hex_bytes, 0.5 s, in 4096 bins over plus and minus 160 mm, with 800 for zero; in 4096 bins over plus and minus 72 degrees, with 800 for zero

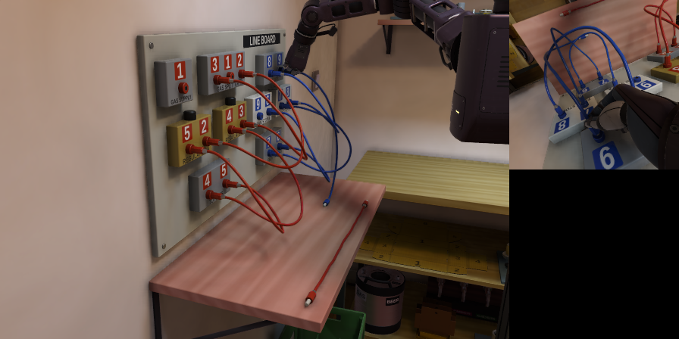R 128 152 1520, -16 50 85, -22 82 -53, 0, tips 13 33 106, 13 47 106, 6 36 57, -8 34 52, -17 33 47. Base. Camera 547, 0 30 95, 100 0 0

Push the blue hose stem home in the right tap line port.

73F81486B8027FE803FFF80080080080080080080080E7D080280A7DD7F380E7D27FD8007FE
